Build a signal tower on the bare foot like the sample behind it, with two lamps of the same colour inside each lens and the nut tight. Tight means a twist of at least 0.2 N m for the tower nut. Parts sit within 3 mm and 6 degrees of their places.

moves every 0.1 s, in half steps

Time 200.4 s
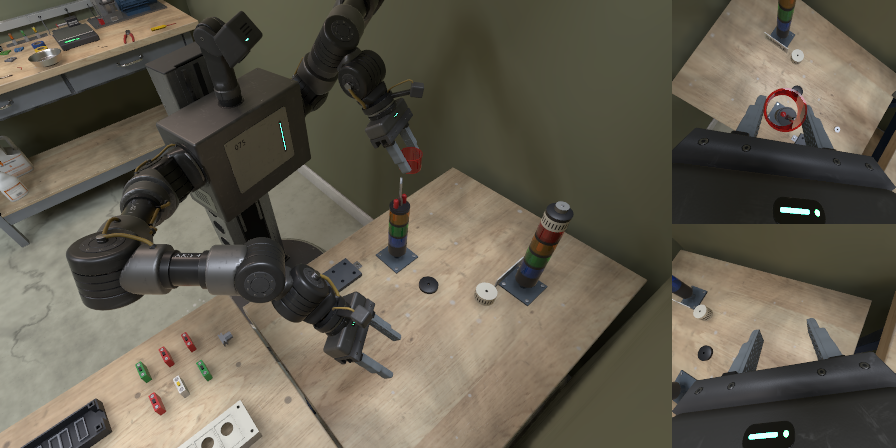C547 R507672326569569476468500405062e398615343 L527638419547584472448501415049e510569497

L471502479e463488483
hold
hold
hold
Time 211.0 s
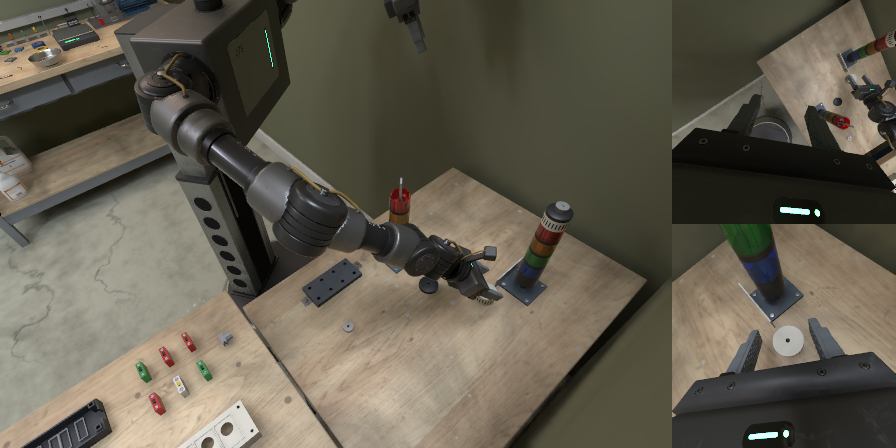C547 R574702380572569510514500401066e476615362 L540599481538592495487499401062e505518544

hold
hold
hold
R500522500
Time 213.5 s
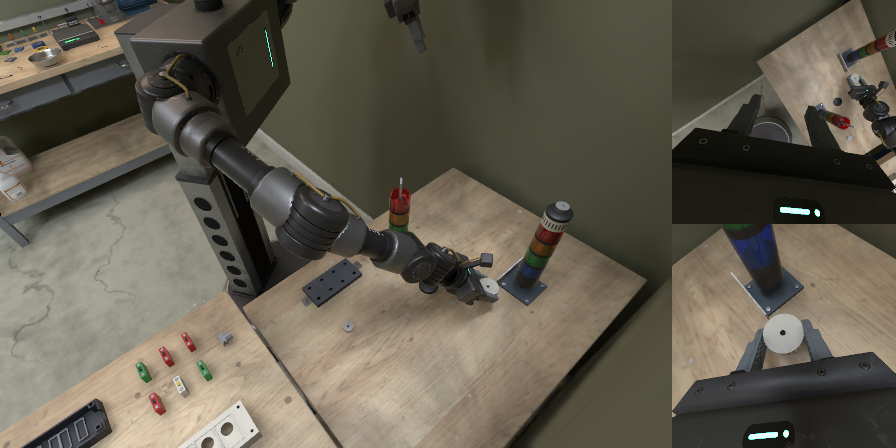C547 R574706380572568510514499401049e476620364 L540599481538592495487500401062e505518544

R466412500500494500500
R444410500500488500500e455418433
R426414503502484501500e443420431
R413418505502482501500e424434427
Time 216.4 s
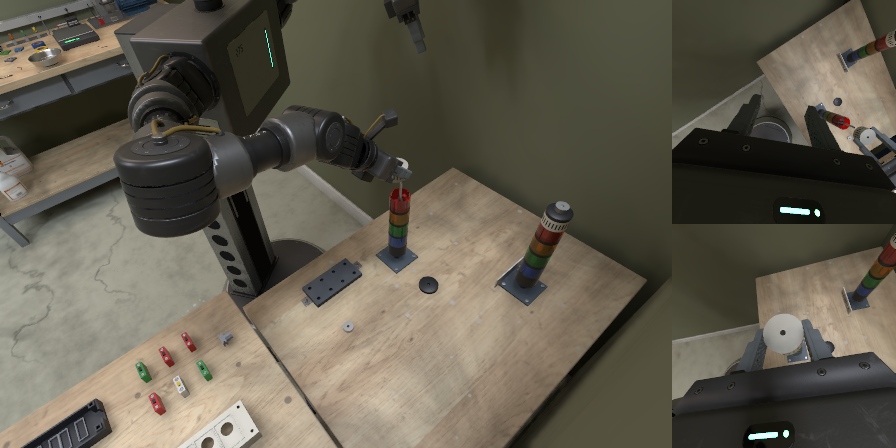C547 R521637416558568545562500421049e443571338 L541599481538592495487500401062e505518544

R517510513
R505512504
R501516498
R498518499
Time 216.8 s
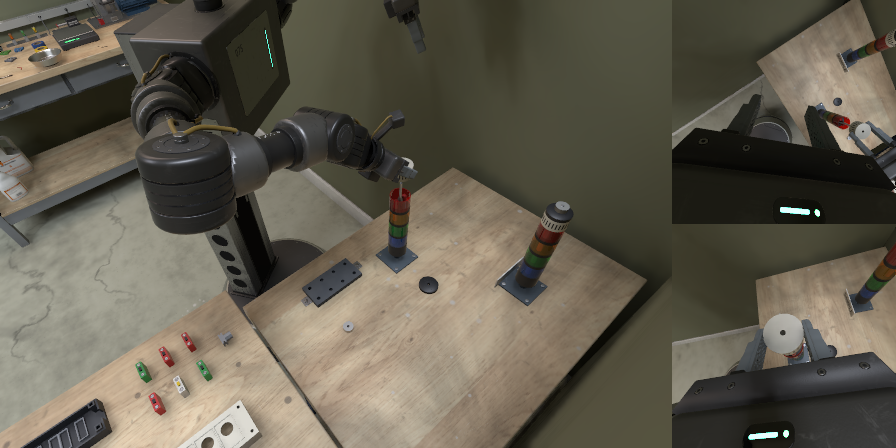C547 R524639417557568545562500421049e446573340 L540599480538592495487500401062e505518544

hold
hold
R500500500
hold
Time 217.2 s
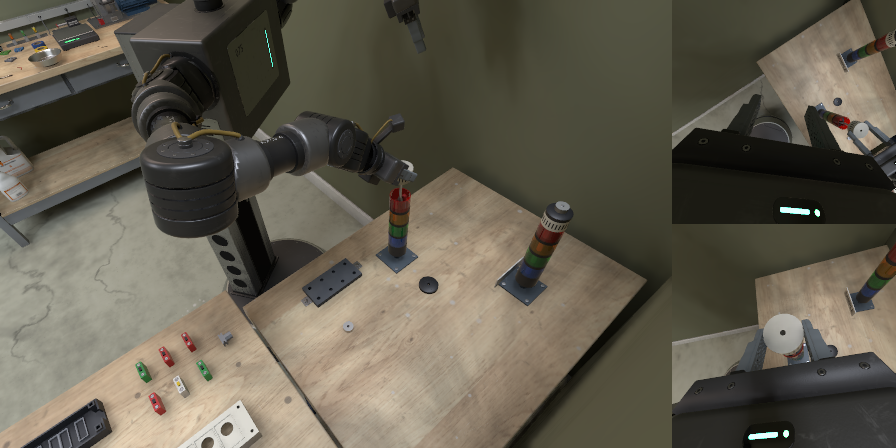C547 R524641418557568545562500421049e446574339 L540599481538592495487499401062e505518544

hold
R500520500
R500542500
R500556500
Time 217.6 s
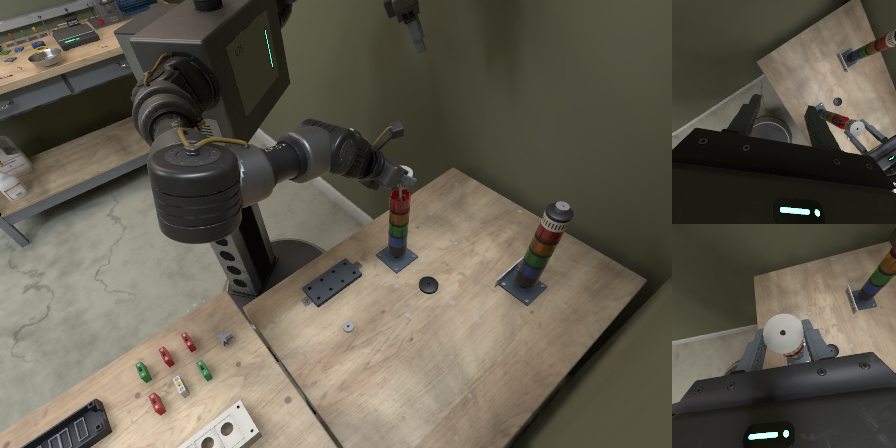C547 R524646418557568545562500421049e447576339 L540599481538592495487499401062e505518544

R500554500
R498544499e508524500
R498532501
hold
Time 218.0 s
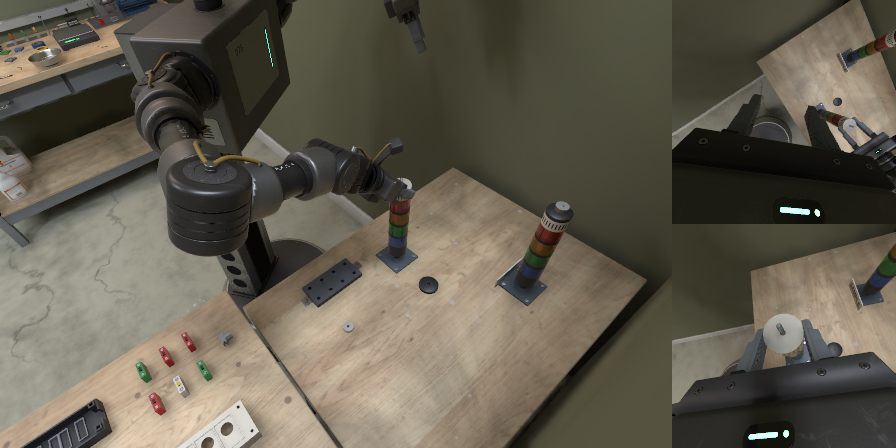C547 R524654418558568545562500421049e449582339 L540599481538592495487499401062e505518544

R500506500
hold
hold
R500500500500500500513
hold
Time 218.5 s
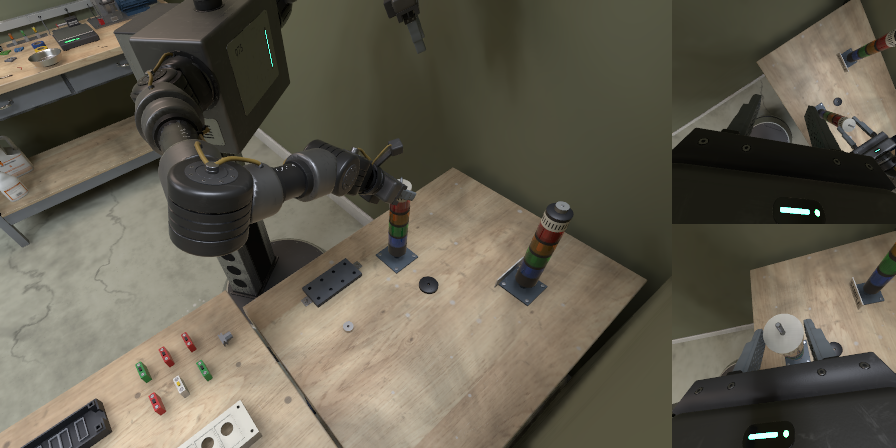C547 R524655418557568545562500421061e449582339 L540599481538592495487499401062e505518544

hold
hold
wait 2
R477496485500500500504
R458492467
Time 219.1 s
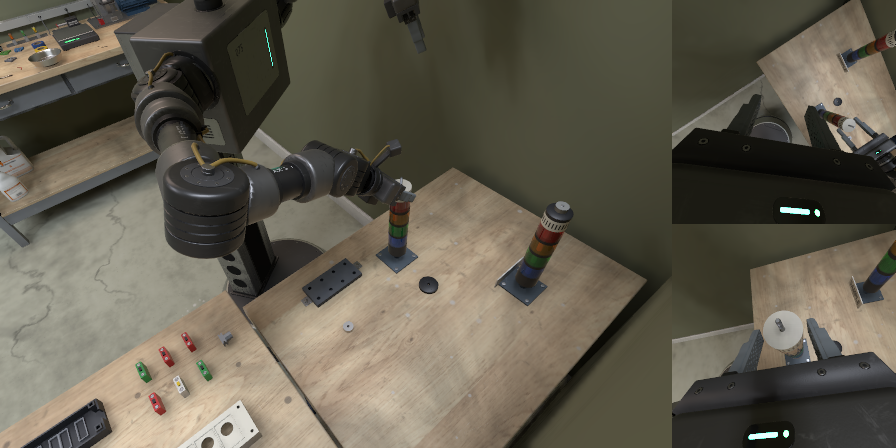C547 R521654416557568545562500421062e448582339 L541599481538592495487499401062e505518544

R440494449
R443504439497498503500
R468538432491494510500
R502570430487490515500e500506500
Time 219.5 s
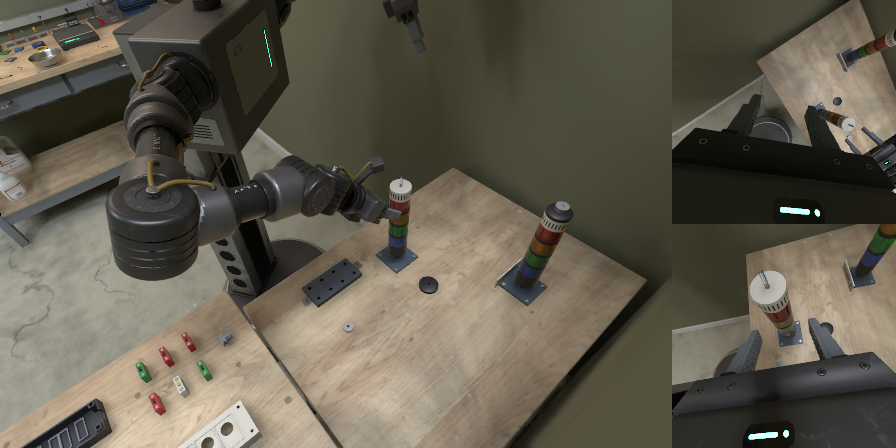C547 R512658404554572544564500423066e433584333 L540599480539592495487500401062e505518544

R530594434484488518500e540510512
R542600442482486520500e563526521
R547602453479486521500e577538527
R549602462480486519500e591536539
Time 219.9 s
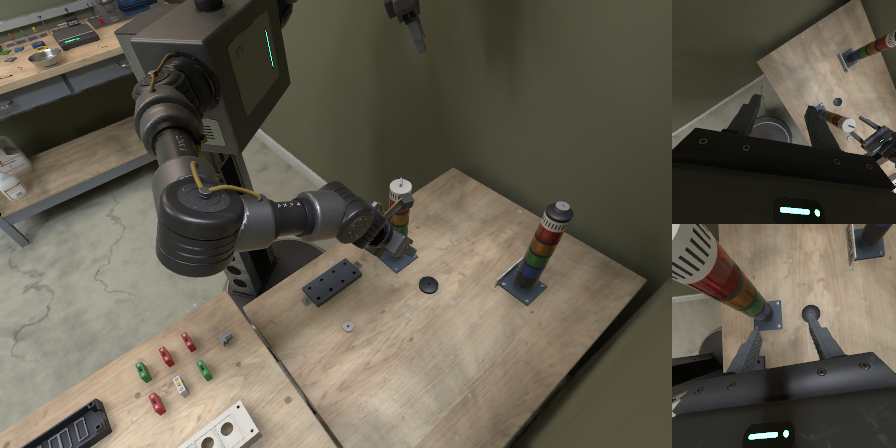C547 R521678393539583539571500429066e444589336 L541599481538592495488500401062e505518544

R555600475480486519500e606528552 Le502500501
R561600485480486519500e611528568
R565598498478488517500
R565592505479488515500
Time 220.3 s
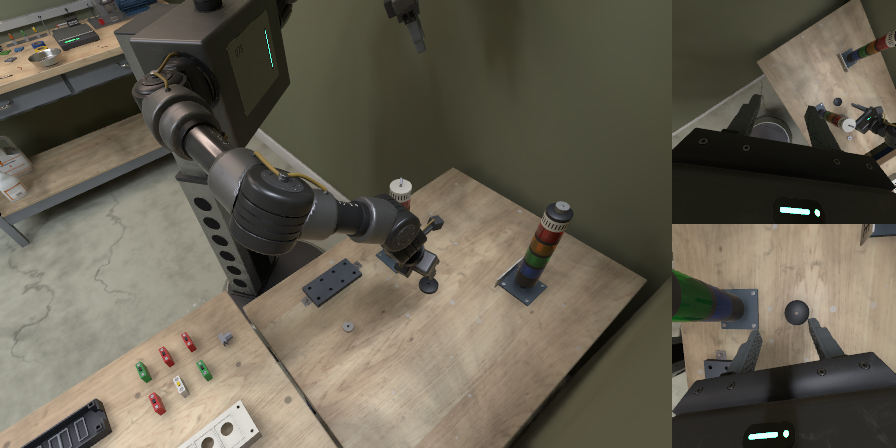C547 R533697390525592531577500436066e465595348 L540599481538592495488500401062e505518544

R555574510482490511500
R541554508487492509500
R522530504
R508510500498500501500
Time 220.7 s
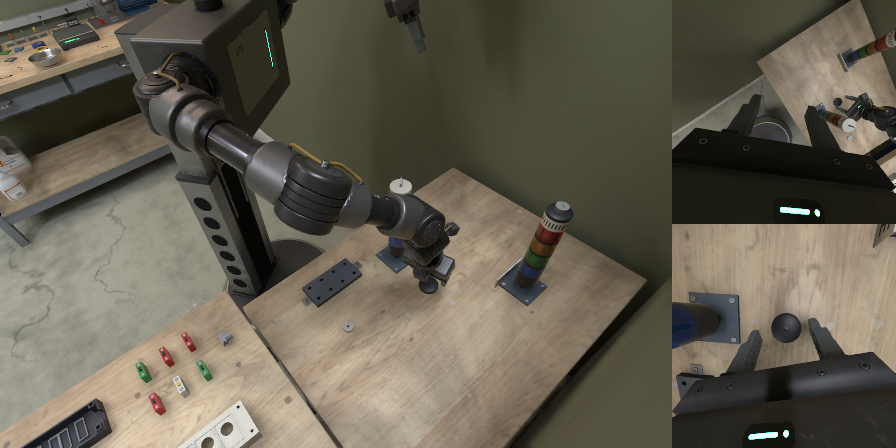C547 R540707392518595525580500440066e478602362 L540599481538592495487499401062e505518544

hold
R500498500
hold
R499510502
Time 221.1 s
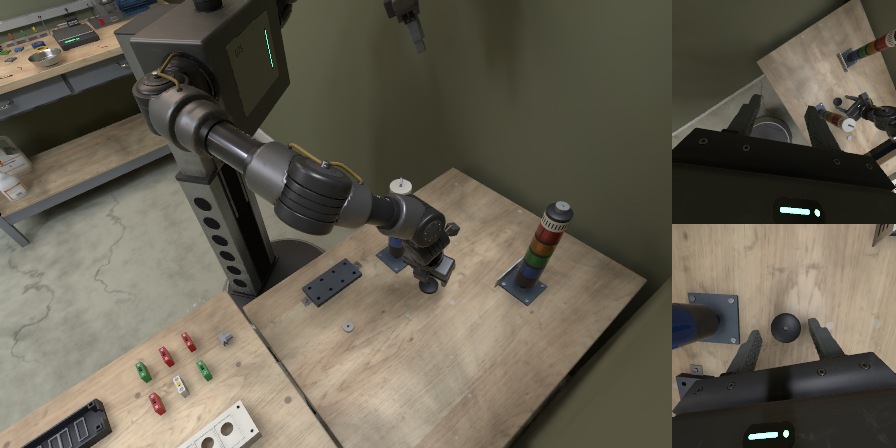C547 R540707391519595525580500440066e479602362 L540599481538592495487500401062e505518544

R498530499498500499500
R498544499
R500544500
R500532500
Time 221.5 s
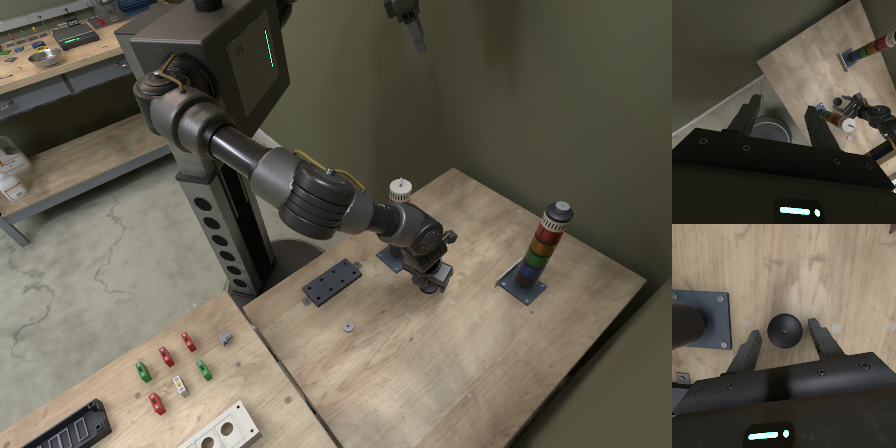C547 R540715391519595524580500440066e479607364 L540599481538592495487500401062e505518544

R500516500
R500504500
hold
hold
R500500500500500500478
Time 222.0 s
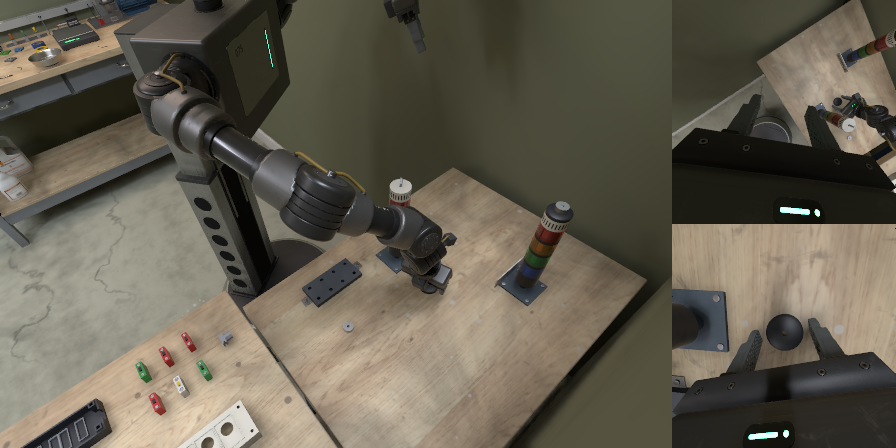C547 R540716391519595524580500440066e480609364 L540599481538592495487499401062e505518544

hold
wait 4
R500500500500500500494
hold
hold
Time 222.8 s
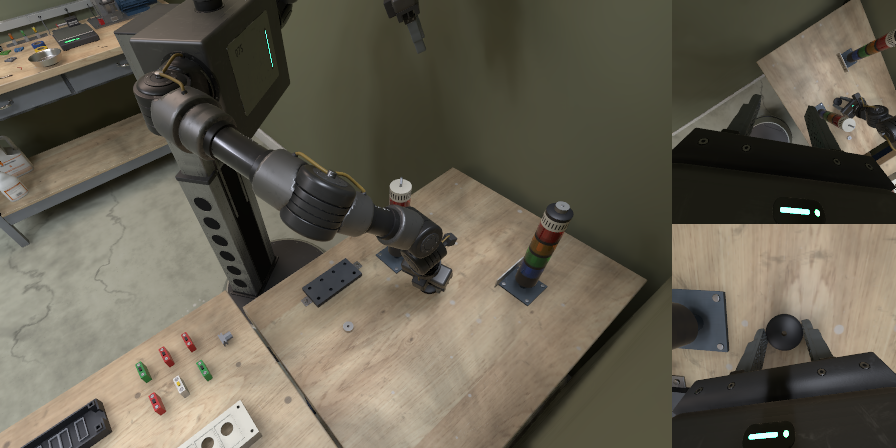C547 R540716391519595524580500440049e480609364 L540599481538592495487499401062e505518544

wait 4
R498476499
R496450499
R492424498
R482416499
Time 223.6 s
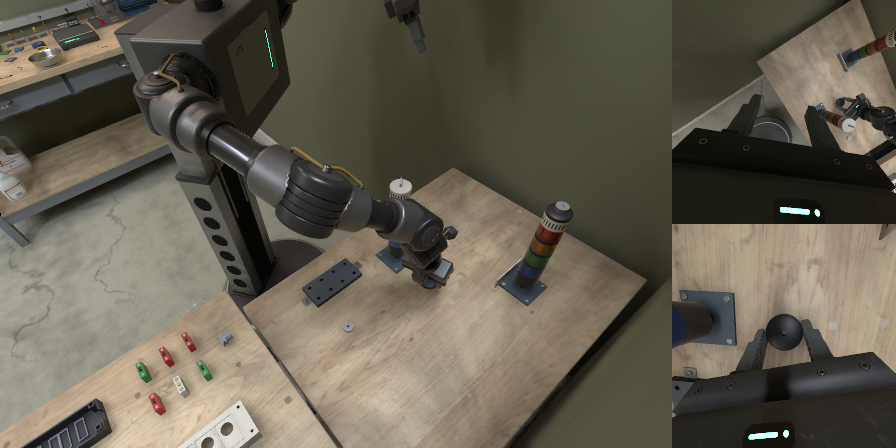C547 R539708391519595524580500440049e478603361 L540599481538592495487500401062e505518544

R470408495
R458408494
R450406493
R445404496
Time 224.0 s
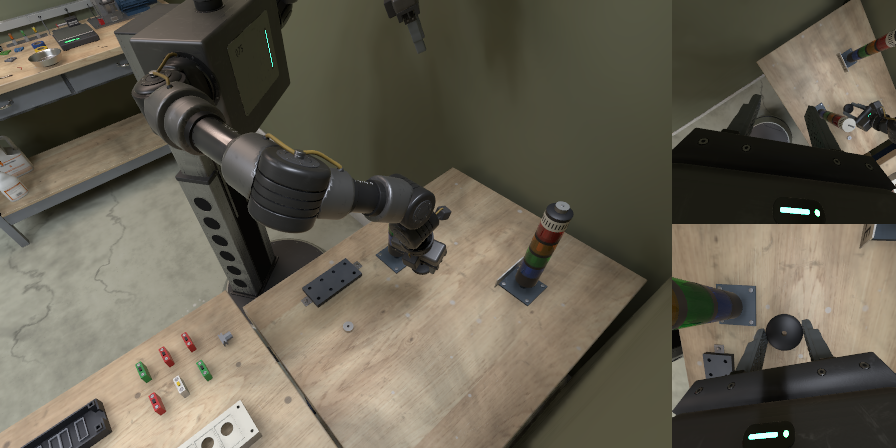C547 R532690390519595524580499440049e470589353 L540599481538592495487499401062e505518544

R446404505
R450402512
R458400523
R464398531
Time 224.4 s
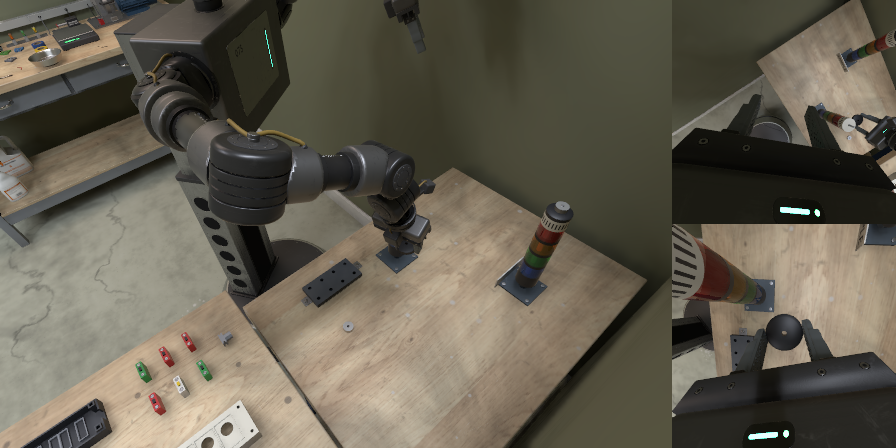C547 R522671392519595524580499440049e461577347 L540599481538592495487500401062e505518544

R469402541
R476404547
R482406553e497436518
R488412555e501438523
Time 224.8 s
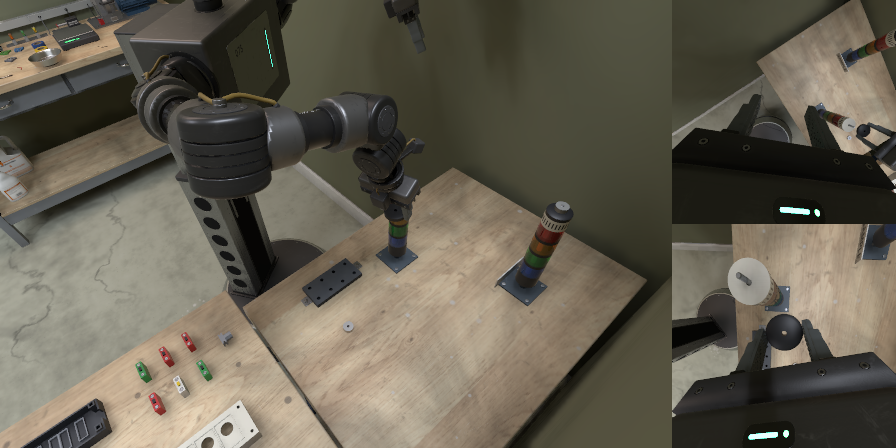C547 R517652401519595524580499440049e457565348 L540599481538592495487500401062e505518544

R492428550e504450522
R493448538e503464518
R496472520
hold
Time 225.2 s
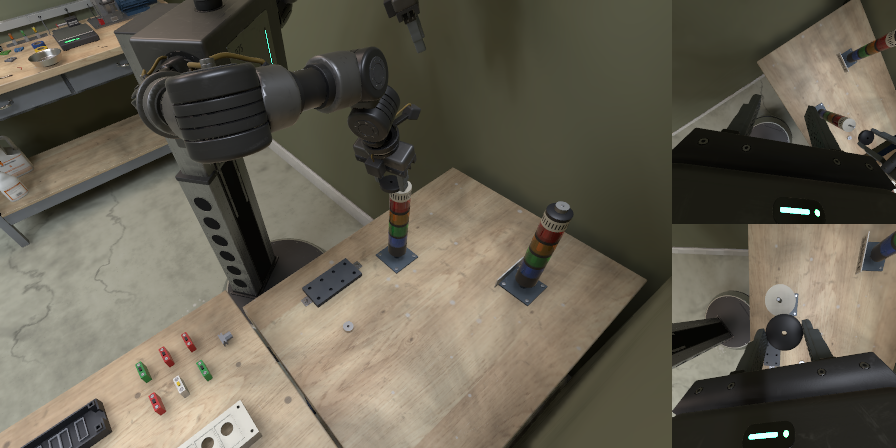C547 R516640408519595524580499440049e458557351 L540599481538592495487499401062e505518544

R500498500
hold
hold
R507500511
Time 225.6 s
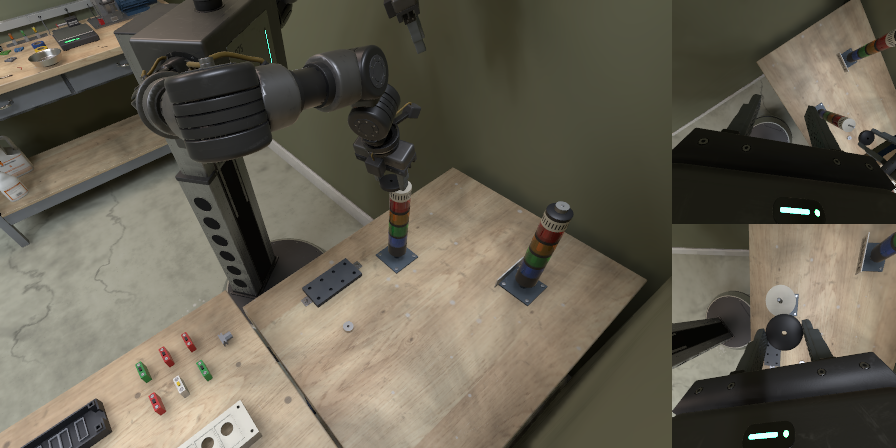C547 R516640408519595524580500440049e458557351 L540599481538592495487500401062e505518544

R517500522
R526500533
R529500536
R525502535
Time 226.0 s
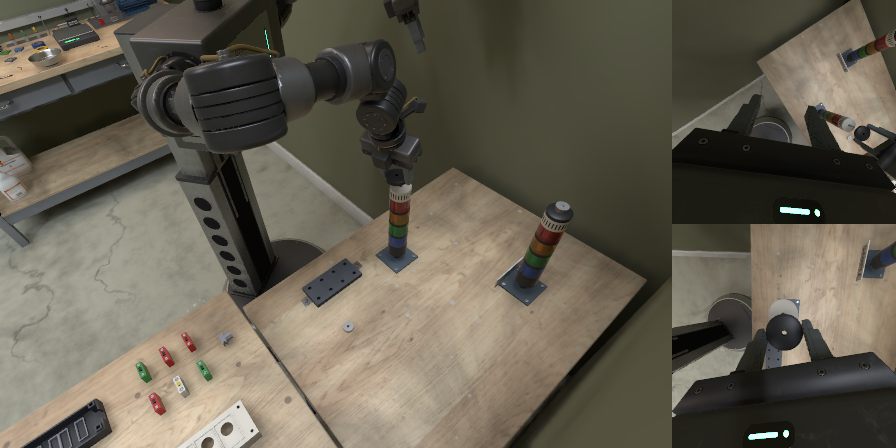C547 R520640413518595524580500440049e463557356 L540599481538592495487500401062e505518544

R519506527
R511510514
R503514505
R500516500
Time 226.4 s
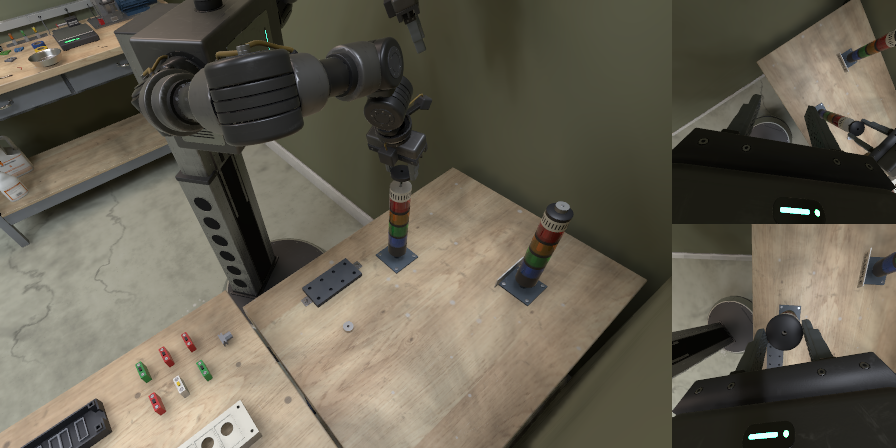C547 R523642417519595524580500440049e467558358 L540599481538592495487499401062e505518544

R501518498
R500512500
hold
hold
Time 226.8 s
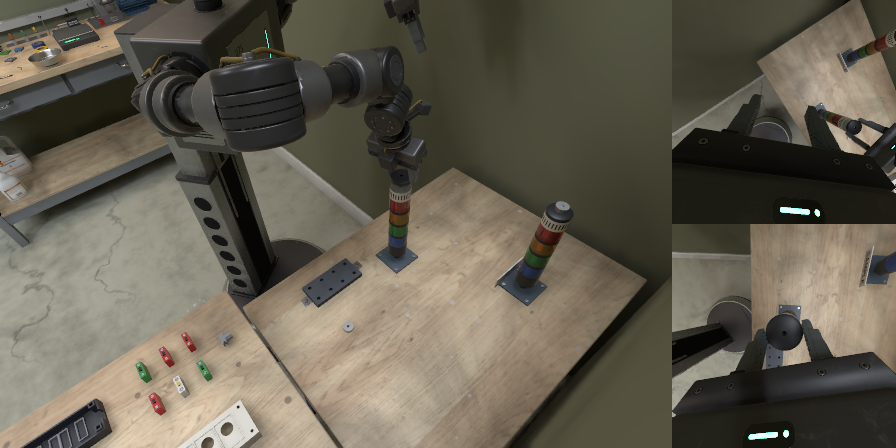C547 R523644417519595524580500440049e468560358 L540599481538592495487499401062e505518544

hold
R500512500
R500526500
R500530500
